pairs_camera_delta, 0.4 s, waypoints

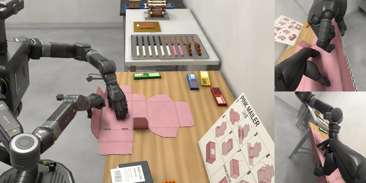R -198 91 1419, 15 64 76, 42 -73 53, 29, tips 16 16 107, 16 77 108, 6 44 74, -10 40 66, -21 39 59. L -114 100 1483, 2 85 53, -44 -47 77, 96, tips 15 12 123, 21 -106 124, 4 -107 125, -13 -107 122, -28 -104 102. Base. Camera 896, 0 -84 -54

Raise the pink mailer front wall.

R: position x=+32 y=-7 z=-4 rotation rx=-1.3 ry=-0.1 rz=+0.3 grip=-2 thumb thumb_x=-3 thumb_y=+2 thumb_z=-1 index index_x=+0 index_y=+0 index_z=-1 middle middle_x=+0 middle_y=-1 middle_z=+1 ring ring_x=+0 ring_y=+0 ring_z=+0 little little_x=+0 little_y=+0 little_z=-1 | L: position x=-2 y=+9 z=+8 rotation rx=+2.2 ry=-1.0 rz=+1.5 thumb thumb_x=+0 thumb_y=+0 thumb_z=+0 index index_x=+0 index_y=+0 index_z=+0 middle middle_x=+0 middle_y=-1 middle_z=+1
